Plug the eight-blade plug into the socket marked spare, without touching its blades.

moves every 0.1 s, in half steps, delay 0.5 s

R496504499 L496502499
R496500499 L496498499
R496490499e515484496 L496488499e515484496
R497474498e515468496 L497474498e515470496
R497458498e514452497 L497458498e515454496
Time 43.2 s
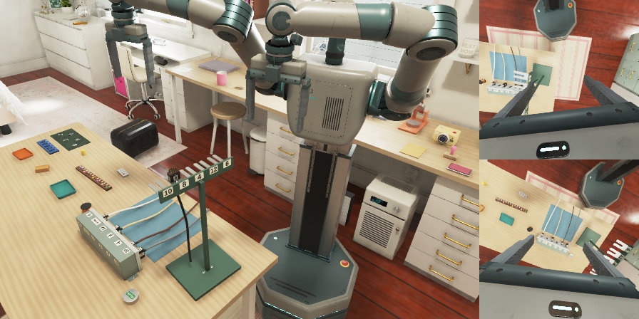C533 R416596522500600500590500456128e495547505 L526603456500600500590500456128e608543454

R497446498e513444499 L497444498e514446497
R496438499e513440499 L496438499e514442500
R496442499e513440499 L496440499e514442497
R496446499e514440497 L496444499e514442497
R496448499e515442496 L497446498e515442496
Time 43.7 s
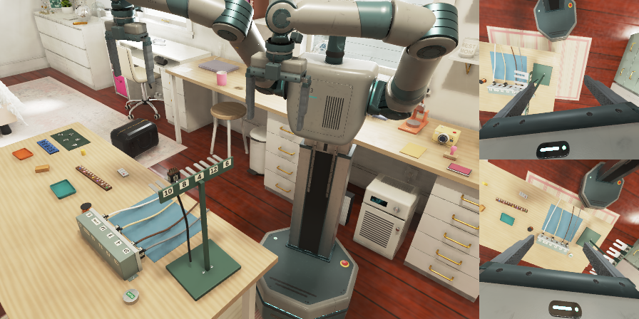C533 R416594522500600500590500456128e495543505 L526600456500600500590500456128e608539454

R497448498e515442496 L497448498e515442496
R497448498e515442496 L497448498e515442496
R497448498e515442496 L497448498e515442496
R496446499e514440497 L496446499e515442496
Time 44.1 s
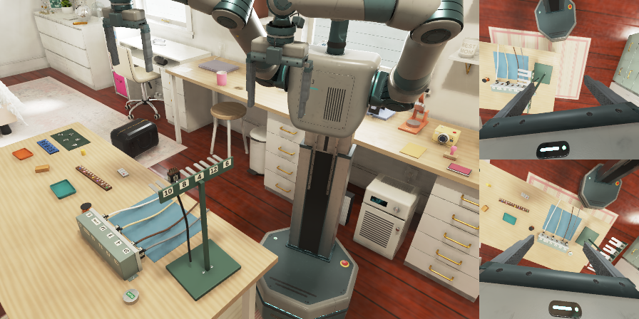C533 R416584522500600500590500456128e495534506 L526590456499600500590500456128e608530454

R496446499e514440497 L496446499e515442496
R496448499e514440497 L496446499e515442496
R494450498e515442496 L495448497e515442496
R495452497e516442494 L495452497e516444494
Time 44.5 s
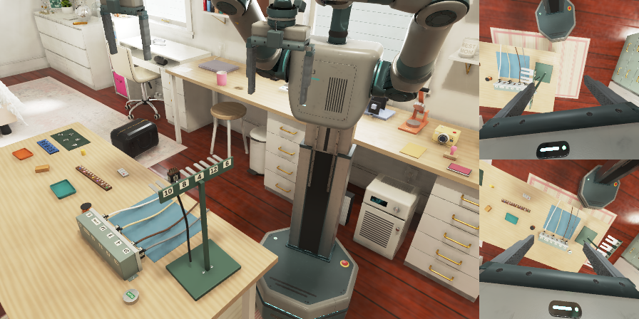C533 R416576522500600500590500456128e495528506 L526582456500600500590500456128e608523454

R495462497e516446491 L495460497e517446492
R497476498e517462492 L496474499e517462492
hold
L496498499
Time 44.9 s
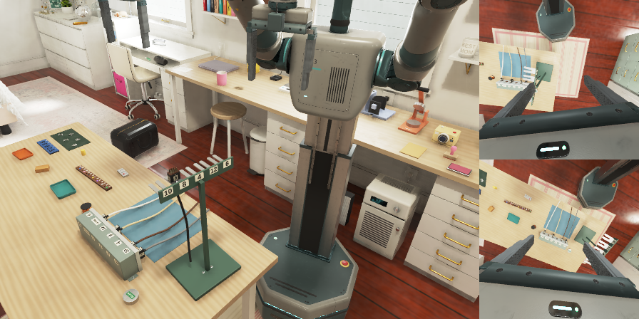C533 R416566522500600500590500456128e495516506 L526572456500600500590500456128e608512454

hold
hold
hold
B500498505
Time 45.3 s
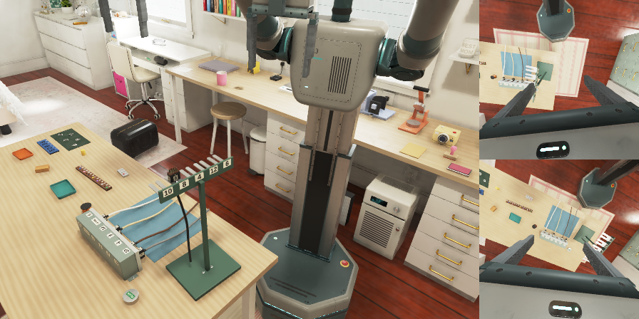C533 R416559522500600500590500456128e495510505 L526566456499600500590500456128e608506454

B500494513
B500489522
B500485530
B501481538
B501477546
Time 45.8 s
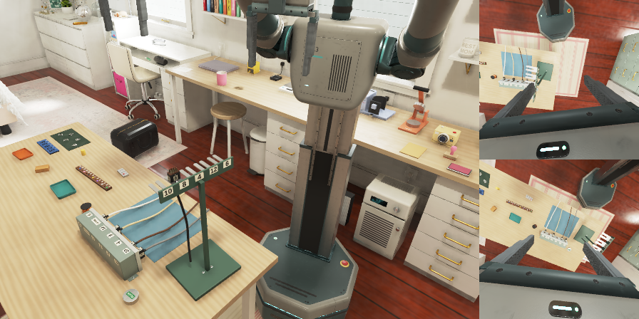C533 R416559522500600500590500456128e495510505 L526565456499600500590500456128e608506454

B501474553
B501471559
B502468565
B502465571
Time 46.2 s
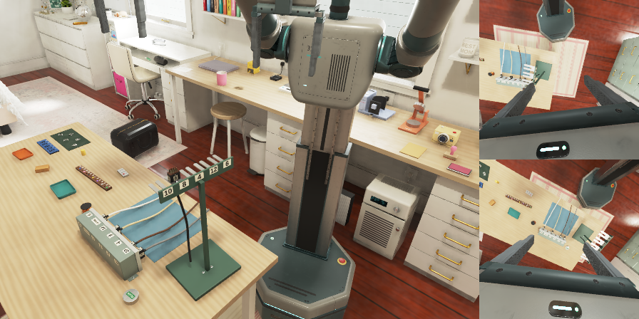C533 R416559511500600500593500463128e495510500 L530565454499600500593500463128e612506459

B503463575
B503462578
B503461581
B503460582
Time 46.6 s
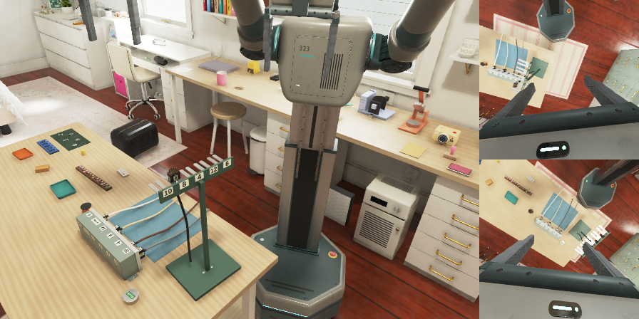C533 R417559488500600500598500478128e497510489 L539565450500600500598500478128e620506469

B503459583
B503459583
B503460582
B503461580
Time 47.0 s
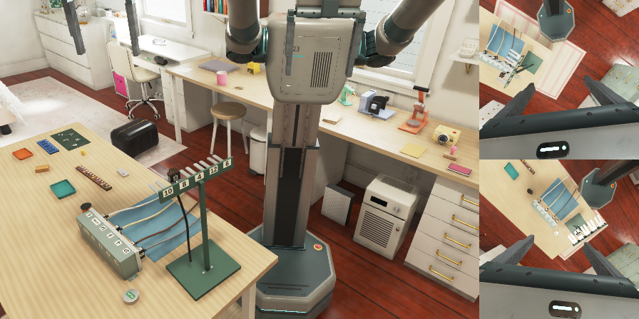C533 R425559456500600500600500501128e503510475 L552565447500600500600500501128e627506484

B503462578
B502464572
B502467567
R489500505 B501470562
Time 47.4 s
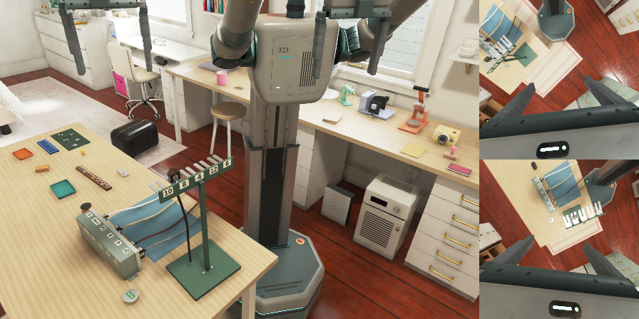C533 R442559425500600500597500525128e512509463 L568565448500600500597501525128e630505502

B501473556
B501476549
B502480542
B501484534
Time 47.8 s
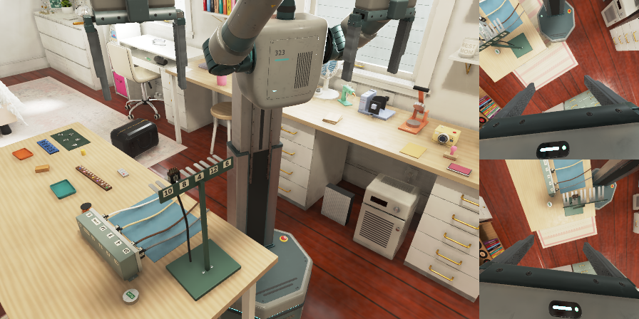C533 R463559400500600500588500547128e521509453 L581565451500600500588500547128e628504517

B500488525
B500492516
B500496508
hold
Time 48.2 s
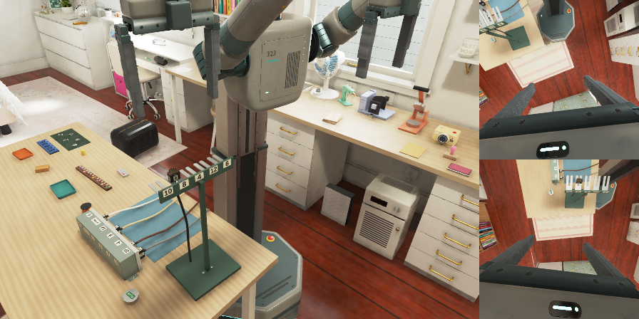C533 R482559386500600500580500560128e531509448 L590565455500600500580500560128e626505528

hold
hold
hold
hold
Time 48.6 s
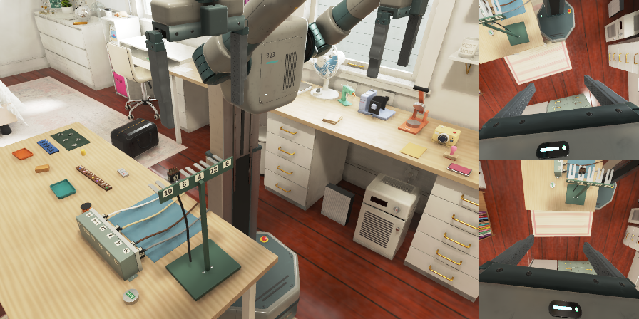C533 R490559381500600500575500566128e534509447 L593565458500600500575500566128e625505532

hold
hold
hold
hold
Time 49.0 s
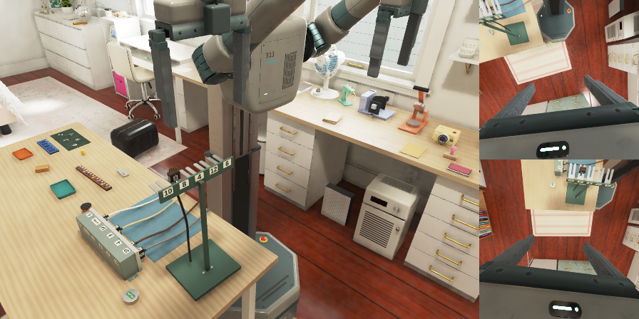C533 R491559381500600500575500566128e534509447 L594565458500600500575500566128e625505532

R490512510507504500497 L497502501
R482526522516510499500
R472542537526518498494
R465552547531522497488 L494500498
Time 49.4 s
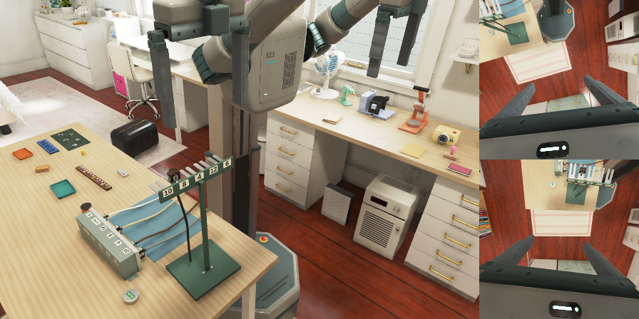C533 R490559381500600500575500566128e533509447 L593565458500600500575500566128e624505532

R463558554537526499500
R462560559540528498494e500516483
R462562562541528497500e485498490
R462560562541528497494e479496488
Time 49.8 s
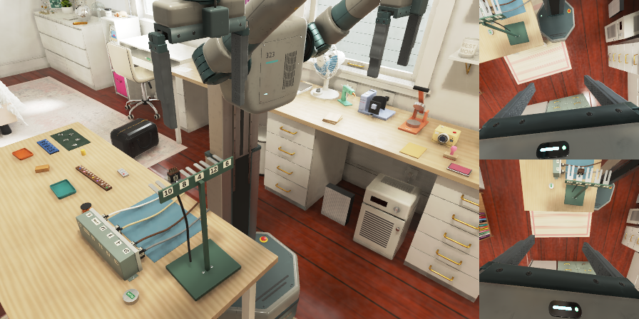C533 R489561383500600504577497563119e533511444 L593565458500600500575500566128e625505532

R461558563541528497500e480502484
R462560562543528498494e476504481
R464560560543528498500e477512477
R463560557543528498494e474514475
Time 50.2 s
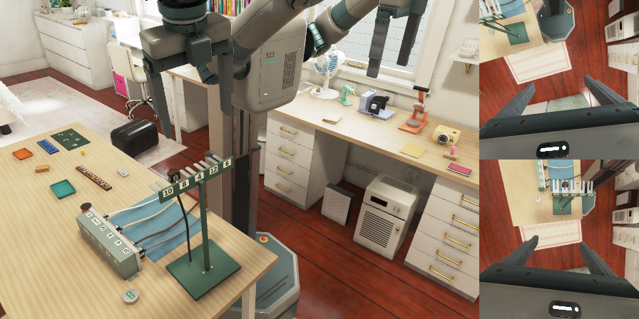C533 R485569390502598521584487552107e531514439 L593565458500600500575500566128e624505532

R465558558541528497500e472514474
R466556557541528497494e464508475
R466556557541528497500e464516471
R466556557540528498494e467528467
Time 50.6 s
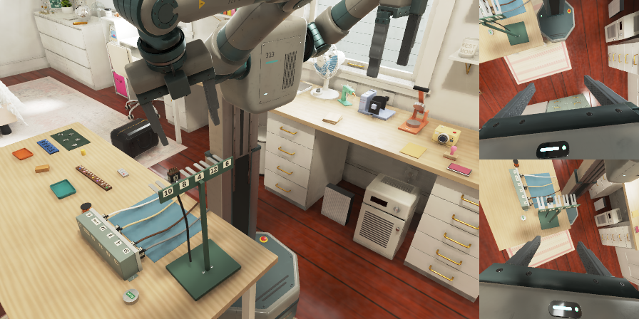C533 R478580402510589545592474531095e521515432 L593565458500600500575500566128e625505532

R464556556540528498500e458526469
R465558554540528498494e454528468
R465558554541528497500e454538464
R465556554541528497494e452540464
